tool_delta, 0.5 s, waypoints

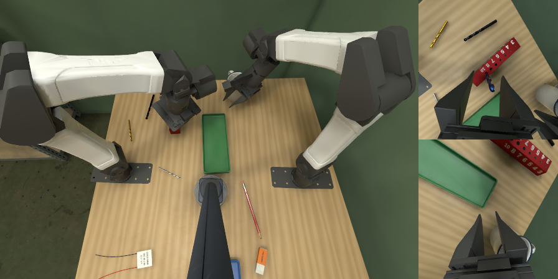R 68 544 399, -42 91 -2, -65 -28 71, 30. L -133 509 368, -18 94 29, 75 -6 65, 56. Camera 623, 0 91 42, 100 0 0

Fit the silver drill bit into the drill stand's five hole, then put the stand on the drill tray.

R500500500500500500500 L461499508496497530500
